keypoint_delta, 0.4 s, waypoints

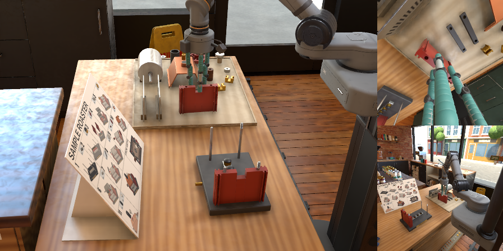R 49 760 1448, 1 100 0, -17 1 99, 41. Base. Camera 877, 1 54 84, 100 -2 0

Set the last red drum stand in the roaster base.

R501536500499501501499500501
